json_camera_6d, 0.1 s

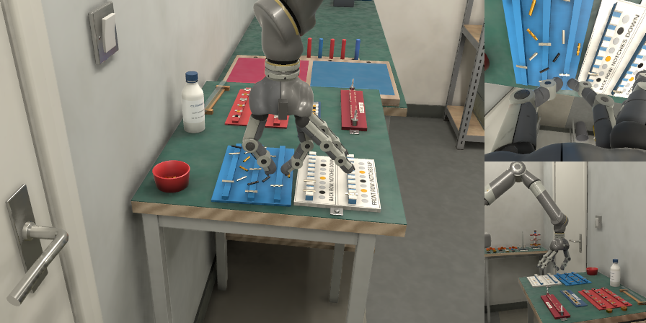R 69 5 959, 0 87 49, 100 1 -2, 8, tips 0 -17 176, 30 123 158, 0 14 178, -30 125 157. Base. Camera 536, -1 -87 -49
{"arm": {"position": [0.069, 0.005, 0.959], "rotation": [0.020, -0.487, 0.873, 1.000, 0.008, -0.019], "gripper": 0.008, "thumb": [0.000, -0.017, 0.176], "index": [0.030, 0.123, 0.158], "middle": [0.000, 0.014, 0.178], "ring": [-0.030, 0.125, 0.157]}, "base": [0.000, 0.000, 0.000]}

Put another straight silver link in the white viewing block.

{"arm": {"position": [0.069, 0.015, 0.965], "rotation": [0.020, -0.487, 0.873, 1.000, 0.007, -0.019], "gripper": 0.008, "thumb": [0.000, -0.016, 0.176], "index": [0.030, 0.124, 0.157], "middle": [0.000, 0.014, 0.178], "ring": [-0.030, 0.125, 0.157]}, "base": [0.000, 0.000, -0.001]}
